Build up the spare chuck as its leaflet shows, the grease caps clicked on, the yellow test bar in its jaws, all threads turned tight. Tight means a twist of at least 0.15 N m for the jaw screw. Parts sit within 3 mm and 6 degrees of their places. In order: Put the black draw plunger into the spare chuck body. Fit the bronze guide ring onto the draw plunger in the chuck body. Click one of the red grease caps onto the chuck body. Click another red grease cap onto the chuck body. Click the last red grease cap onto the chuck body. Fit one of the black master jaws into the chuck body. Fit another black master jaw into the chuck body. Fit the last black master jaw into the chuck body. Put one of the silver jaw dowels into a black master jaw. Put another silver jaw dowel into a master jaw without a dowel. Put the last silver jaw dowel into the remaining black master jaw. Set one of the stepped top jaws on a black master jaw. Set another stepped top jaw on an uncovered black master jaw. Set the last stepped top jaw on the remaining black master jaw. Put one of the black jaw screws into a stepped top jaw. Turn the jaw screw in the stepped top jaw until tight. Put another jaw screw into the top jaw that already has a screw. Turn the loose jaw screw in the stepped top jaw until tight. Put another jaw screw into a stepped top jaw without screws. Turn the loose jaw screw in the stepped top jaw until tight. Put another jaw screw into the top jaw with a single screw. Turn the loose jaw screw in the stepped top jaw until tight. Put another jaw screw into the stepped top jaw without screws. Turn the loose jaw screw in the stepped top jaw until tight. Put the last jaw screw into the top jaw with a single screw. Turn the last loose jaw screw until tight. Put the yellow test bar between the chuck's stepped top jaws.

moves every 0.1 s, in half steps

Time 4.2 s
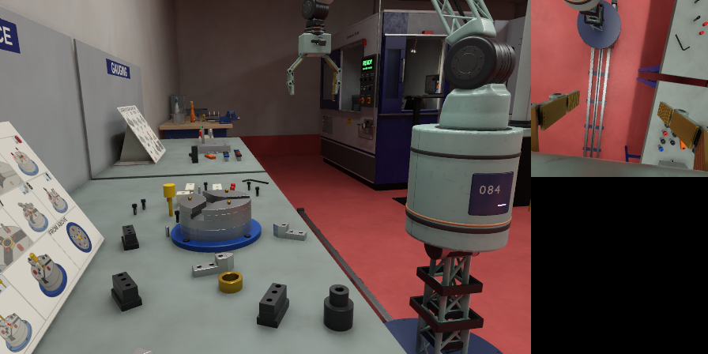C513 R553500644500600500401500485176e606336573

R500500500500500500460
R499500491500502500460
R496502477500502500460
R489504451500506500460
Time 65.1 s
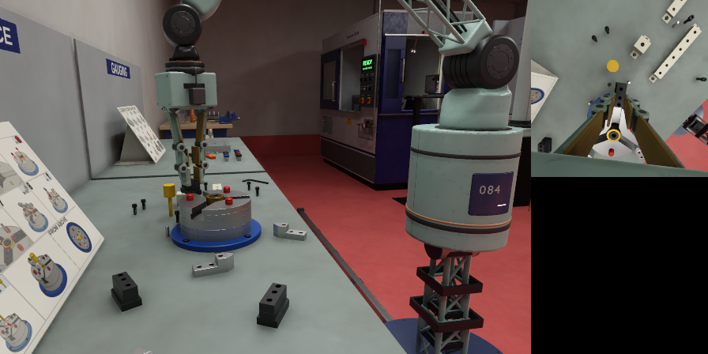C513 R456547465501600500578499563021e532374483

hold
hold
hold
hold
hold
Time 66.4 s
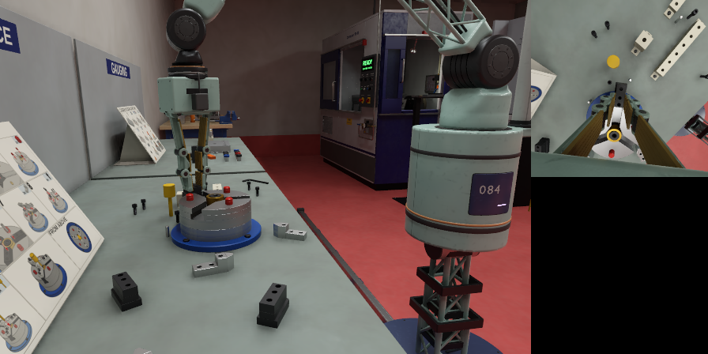C513 R457550463500600501578500563021e532375481

R503504499
R502502501
hold
hold
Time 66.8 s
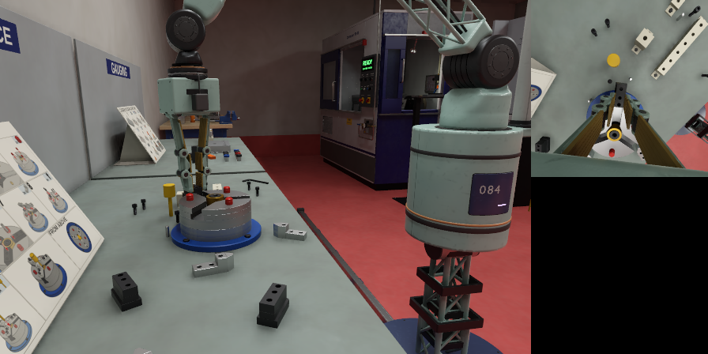C513 R458550462501600500578500563021e531375482

R498500499
R498498499
R499498497
R501498498
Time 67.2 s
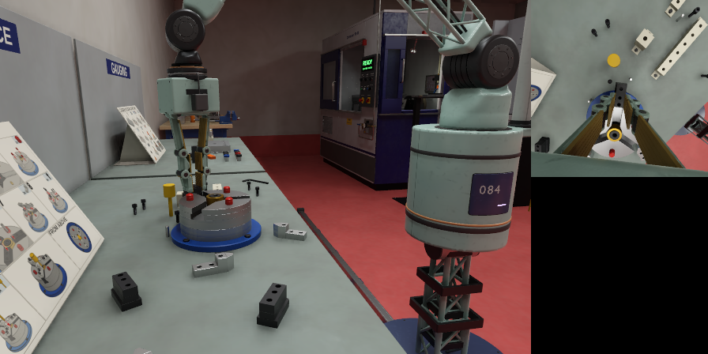C513 R458550462500600500578500563021e531375481

R503498499
hold
R504498501
hold
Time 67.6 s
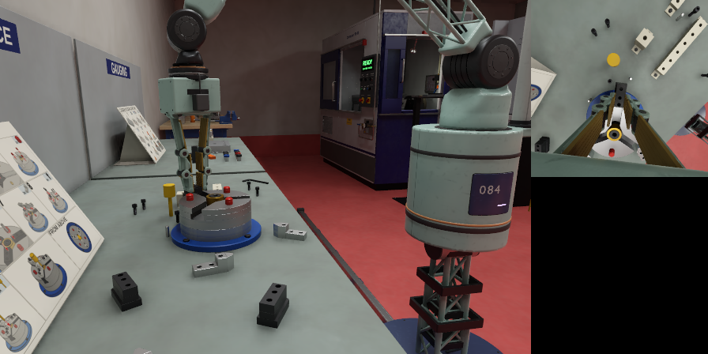C513 R458550462500600500578500563021e532375481

R504498501
hold
hold
R503498499
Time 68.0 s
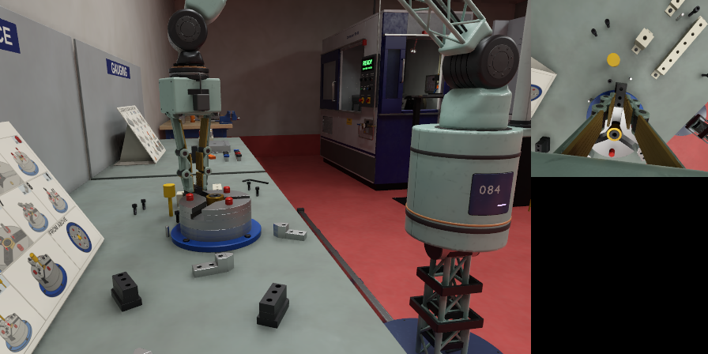C513 R458550462500600500578500563021e532375481

hold
hold
hold
R504498495
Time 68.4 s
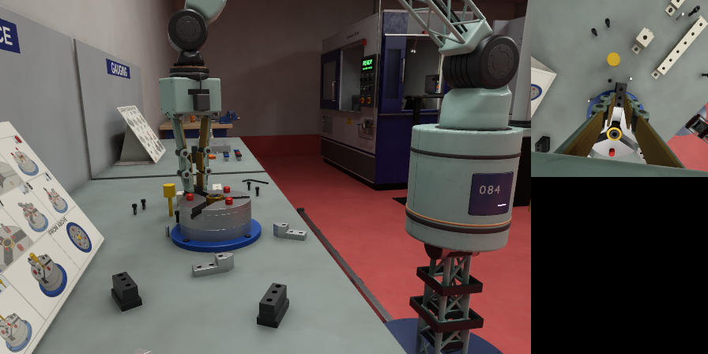C513 R458550462500600500578500563021e532375481

R509498488
R514498480
R521498474
R525498469
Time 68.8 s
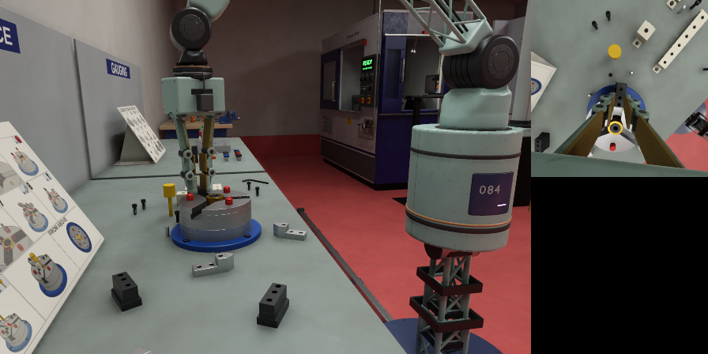C513 R462550457500600500578500563021e533374479

R525498469
R521498474
R516498481
R512498485499500497500
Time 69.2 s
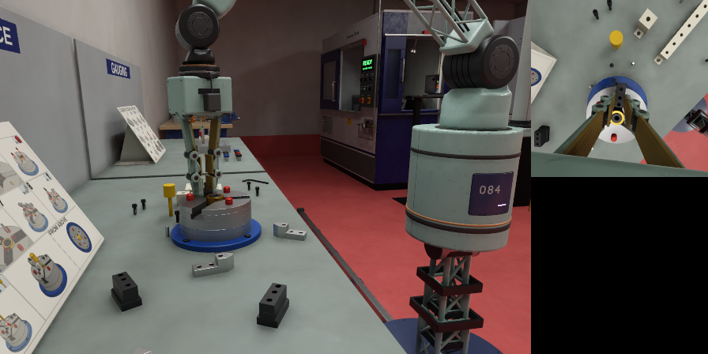C513 R466550452500600500578500563021e535373475

R508498490
R504498495
hold
R500498500
R500498500
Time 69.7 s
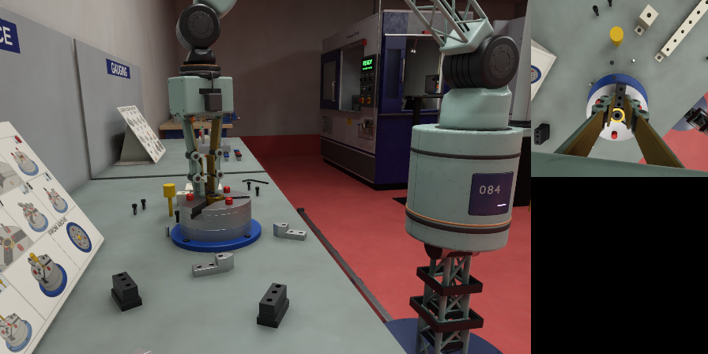C513 R467550451500600500578500563021e536373474

hold
hold
R500500500500500500512
hold
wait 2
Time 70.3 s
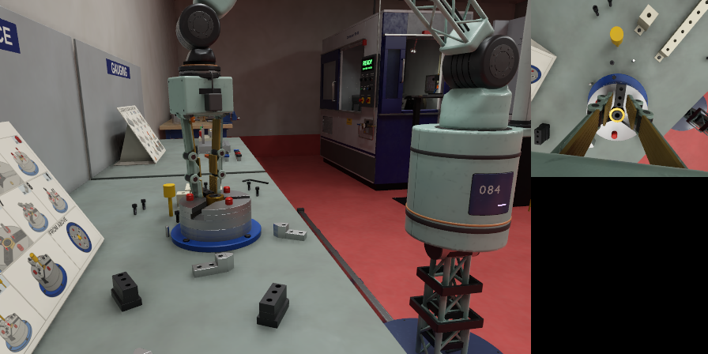C513 R467550451500600500578500563034e536373474

hold
hold
R500486500
R499470497500500500505
R496462483
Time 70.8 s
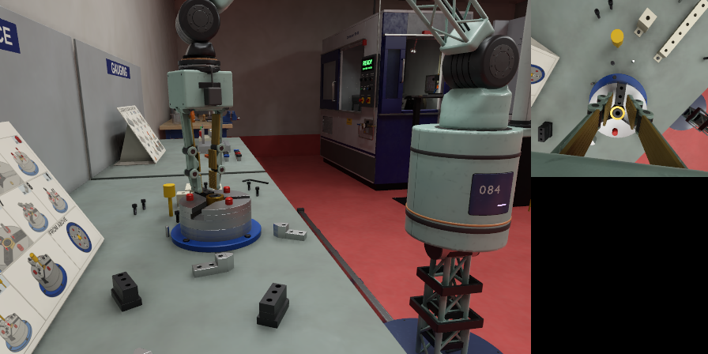C513 R466546451500600500578500563034e537371475

R491468464
R478478431
R471486405500502500500
R466500390
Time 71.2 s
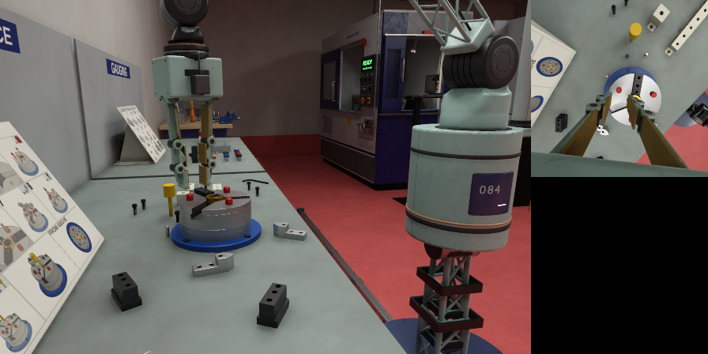C513 R462541435500600500578500562039e539372468

R467510388
R466514385
R466518385497502501500
R465522387
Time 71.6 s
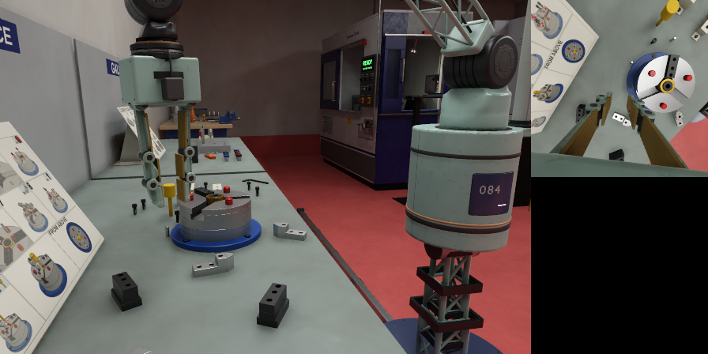C513 R455544412501600501579498561039e535383454

R465526387
R466532390
R468536391497500503500
R470542398497502503500
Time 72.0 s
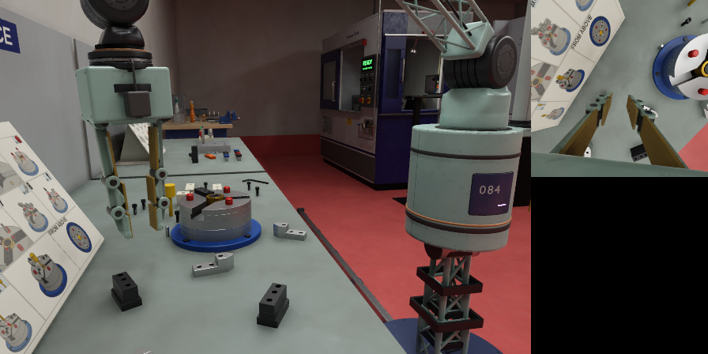C513 R448550389502600502579498561039e531398441

R473546410
R481544439
R489536468
R496520490
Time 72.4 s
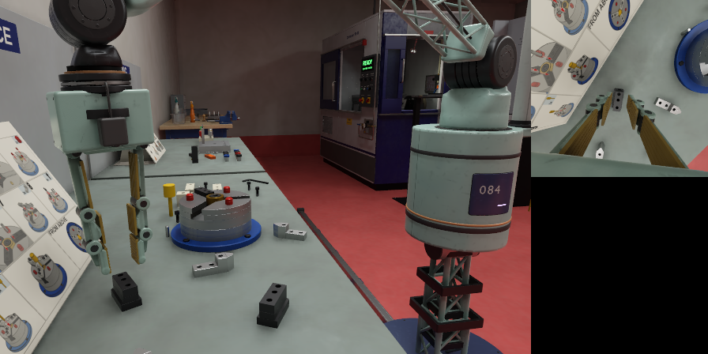C513 R445558378502600502580498560039e528412432

R496508499
hold
R500500500
hold
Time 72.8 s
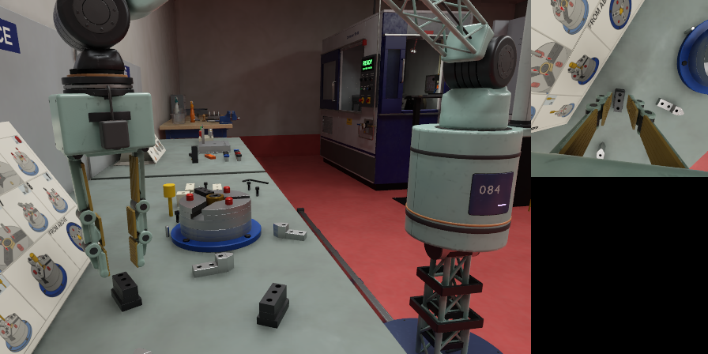C513 R445559378501600500580499560039e528412432

hold
hold
hold
R500510500
R500520500
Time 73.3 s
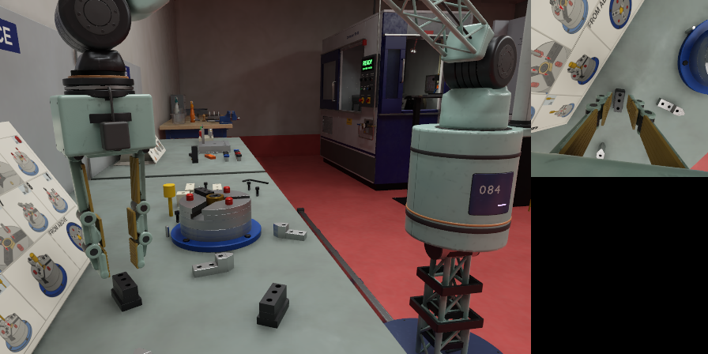C513 R445560378500600500580500560039e528412432

R500528500
R499526502
R499520502
R500512500
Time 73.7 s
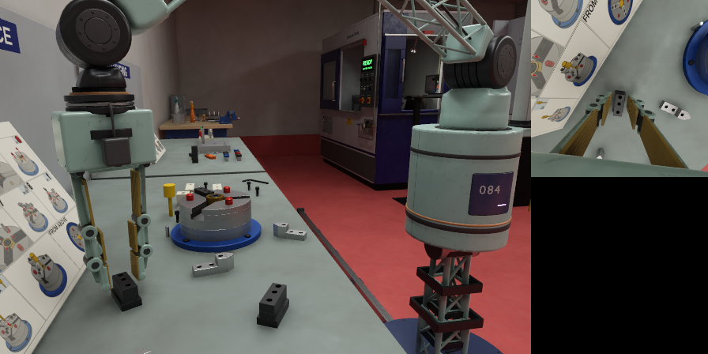C513 R444565378501600500580499560039e527415432

hold
R500500500
R500502500499500502473
hold
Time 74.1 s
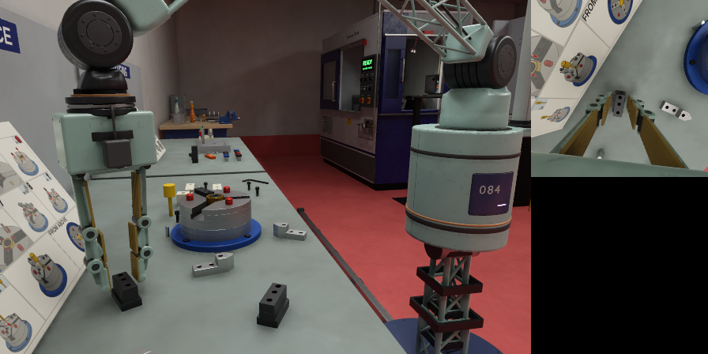C513 R445565378500600500580500560039e527415432

R500500500500500500500
hold
hold
hold
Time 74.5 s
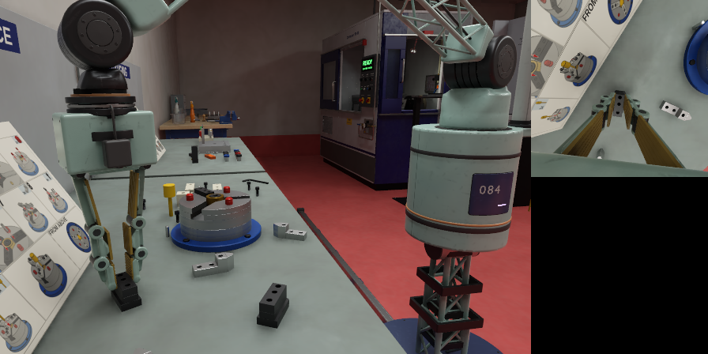C513 R444565378500600500580500560021e527415432

hold
hold
R502486501
R506470507500496500500
R518448524500488500500
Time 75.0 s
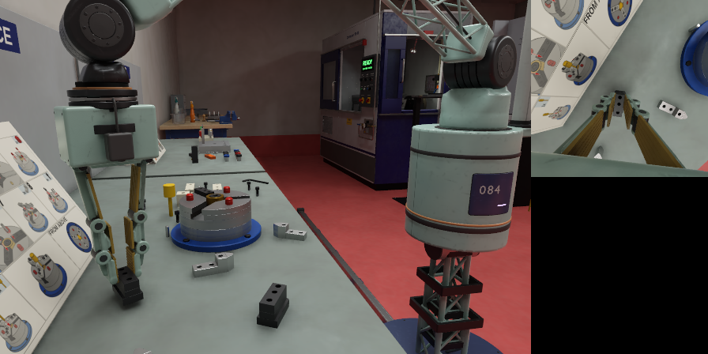C513 R446562379500600500578500562021e528413432

R534432544500480500500
R550428563501474498500
R557432574501470498500
R561444580501466496500
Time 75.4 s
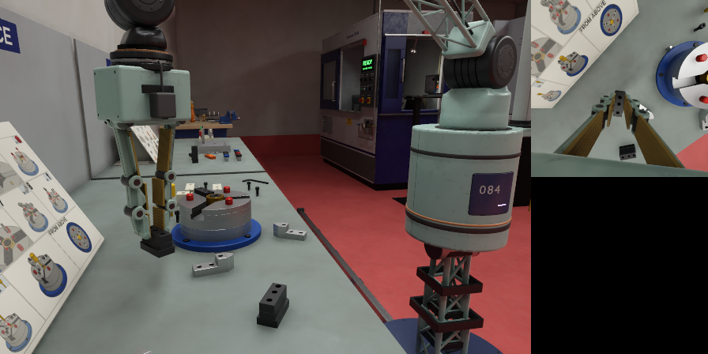C513 R455548392497600498565503576021e535393441

R564448582504464495500
R566452582504462495500
R566458584504462495500
R567462587504462495500
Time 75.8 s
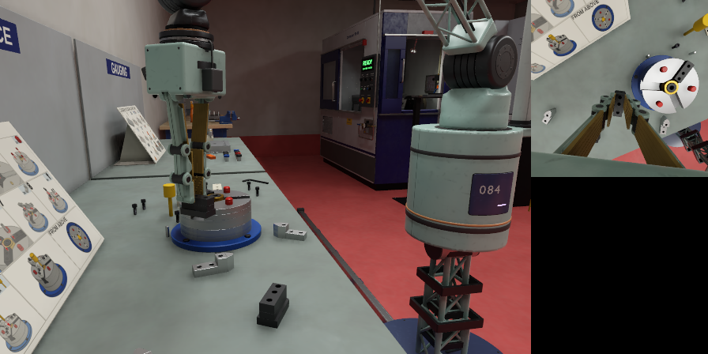C513 R469539410497600498541503591021e544375452

R569466587504462495500
R569470587504462495500
R569476587504462495500
R570484588504462495500
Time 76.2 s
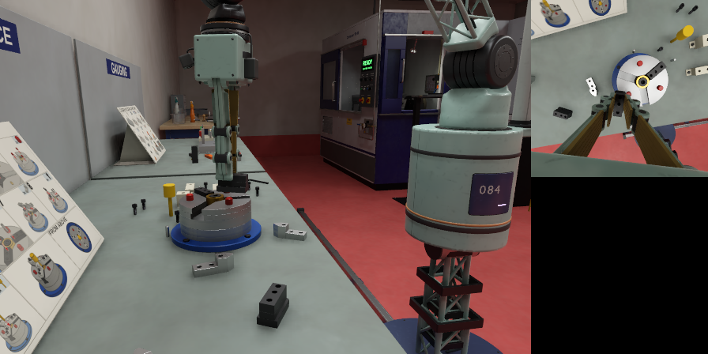C513 R484534428498600498515502599021e553361462

R570492590504460495500
R566506584504462495500
R558524577504466495500
R542544556504476495500
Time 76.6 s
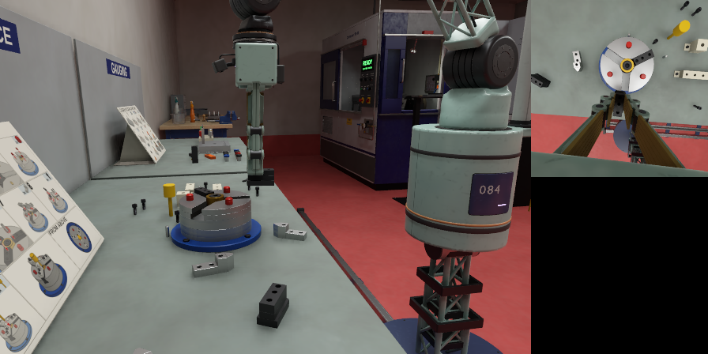C513 R497537445499600499489501599021e558354471

R527556534504486495500
R512552513
R503536503503498499500
R500516500
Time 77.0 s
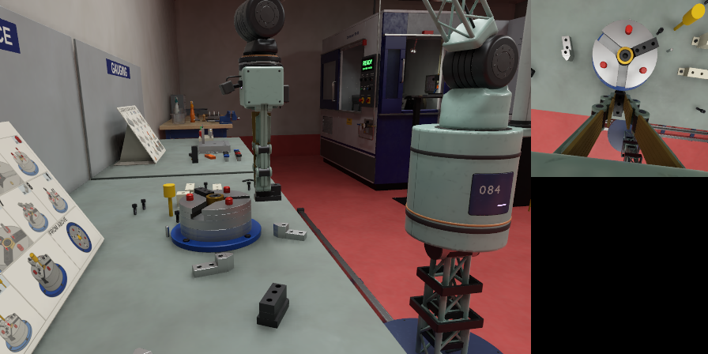C513 R499547448500600500485500599021e552359471

hold
hold
hold
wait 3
R494506498
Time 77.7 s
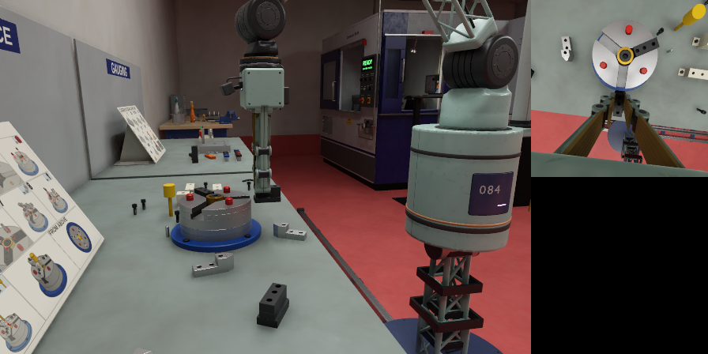C513 R499547448500600500485500599021e552359470

R488514497
R486512499
R489504500
R496500500
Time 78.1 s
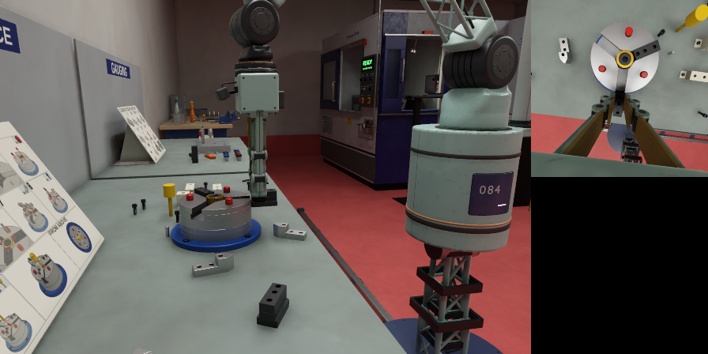C513 R497549447501600500485500599021e549362470

R496502499
R496504499500500500500
R496502499
R500502500
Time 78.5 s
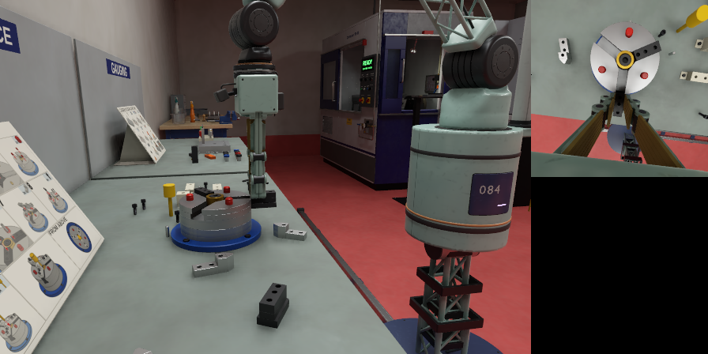C513 R496550447501600500485500599021e549362469

R500502500
hold
hold
R499500502
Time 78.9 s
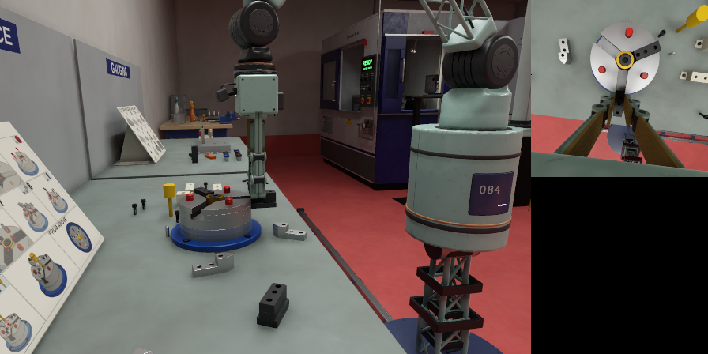C513 R496550447500600500485500599021e549362470

hold
R499498502
R497498501
R496498499
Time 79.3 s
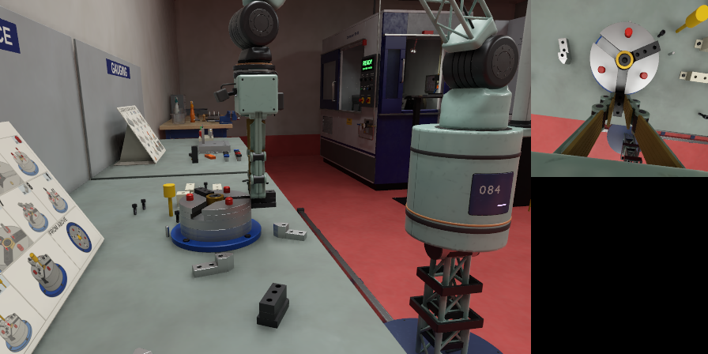C513 R496550448501600500485500599021e548362470

R497498497
hold
R498498495
R498498495
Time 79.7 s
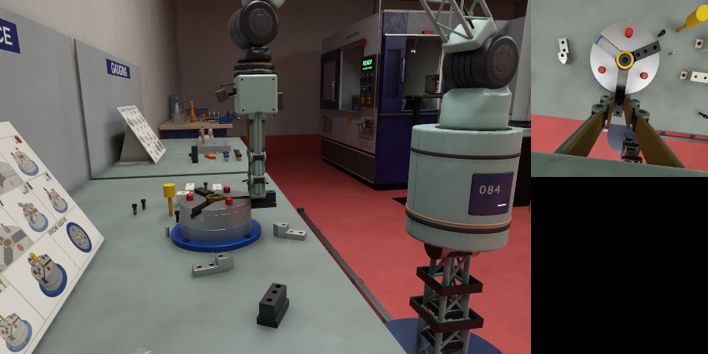C513 R496550447501600500485500599021e548362469

R498498495
R498498499
hold
R497498501
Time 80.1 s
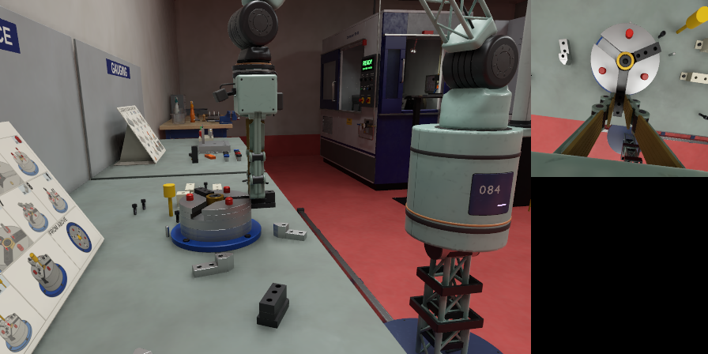C513 R496550447500600500485500599021e548362469

hold
R500498500
hold
R500498500
R494498500
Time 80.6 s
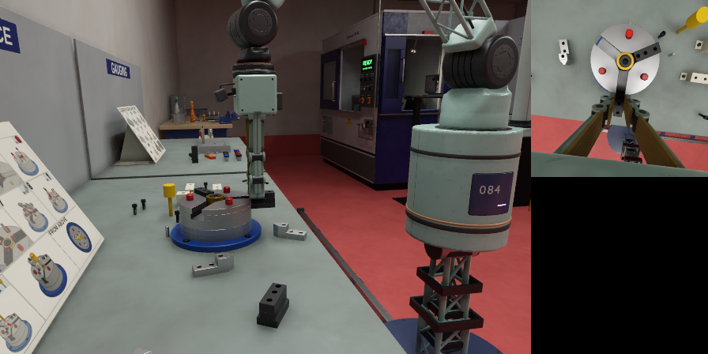C513 R495550447500600500485500599021e548362469

R486498499
R475498497
R468498494
R464498494
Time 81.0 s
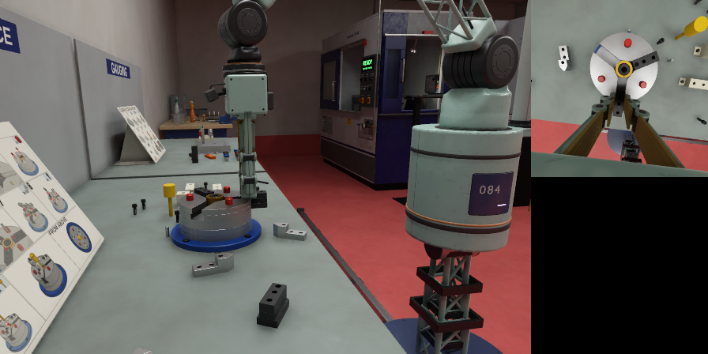C513 R490550446501600500485500599021e546364469

R461498495499500502500
R467498496
R474498496
R482498497
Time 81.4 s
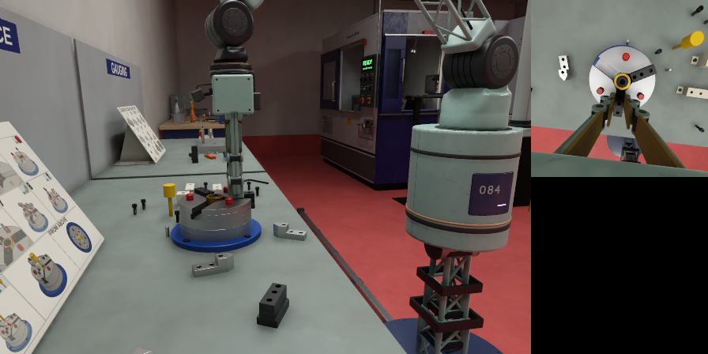C513 R483550445501600500485500599021e544367469

R489498500
R494498500
hold
hold
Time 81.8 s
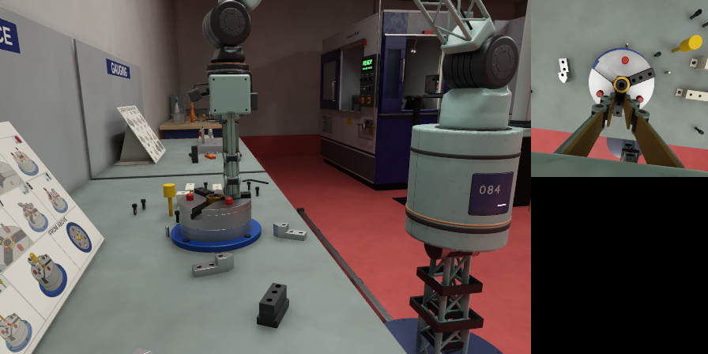C513 R482550445500600500485500599021e543367470

hold
R500500500500500500512
hold
hold
hold
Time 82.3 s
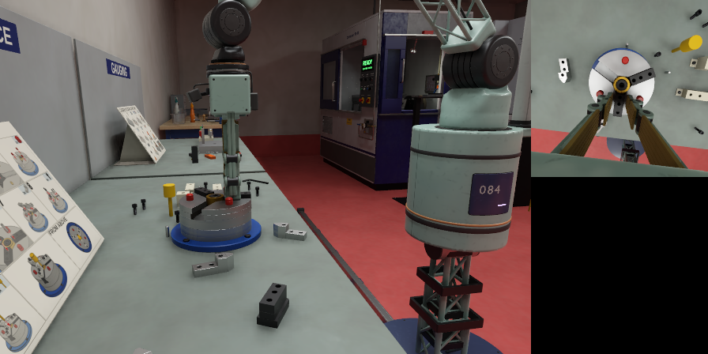C513 R482550445500600500485500599034e543367469

hold
hold
R500486500
R501470498500498500505
R505464487500494500500
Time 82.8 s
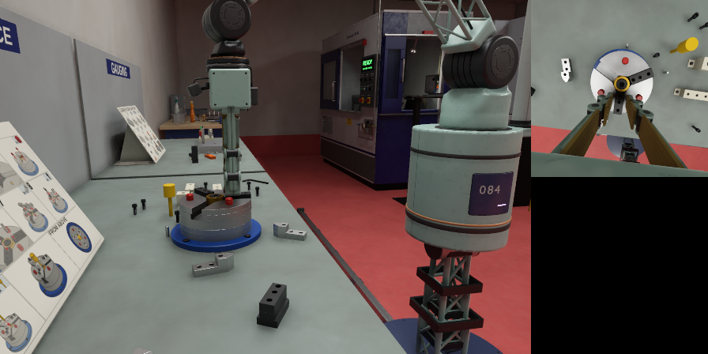C513 R482546445500600500484500599035e545365470

R508470469500488500500
R517482440500478500500
R524490417501468498500
R528498402500462500500
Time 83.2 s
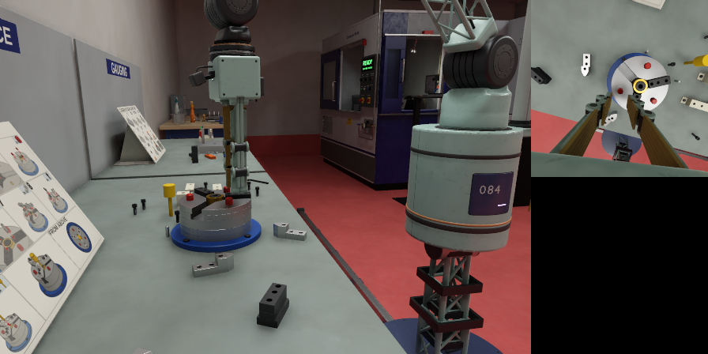C513 R486542431500600500466500594039e549363464

R528506397500460500500
R532510397498460499500
R531516396498458499500
R530518398498460499500
